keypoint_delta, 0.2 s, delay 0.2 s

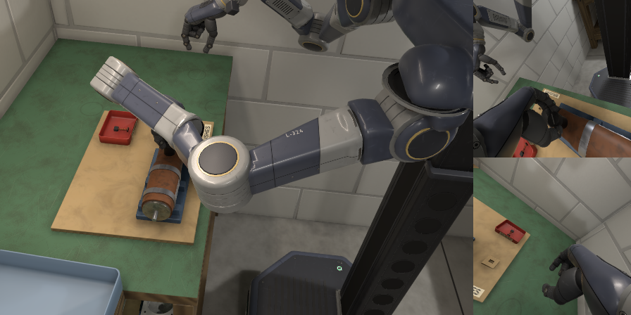R -56 631 1058, -6 100 1, -99 -6 14, 17, tips 15 25 124, 15 70 126, 7 44 74, -10 40 66, -21 39 59. L -102 698 763, 0 100 0, -64 0 -77, 26, tips 17 -26 124, 24 -66 125, 6 -67 125, -10 -41 57, -22 -41 52. Base. Camera 1685, 5 70 71, 100 -8 0

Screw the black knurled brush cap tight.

R500499499496501500505501499t500500500i500500500m500500500r500500499l500500500 L500500499532500484469500515t500502499i500497500m500497500r500500502l501500502 B500500500
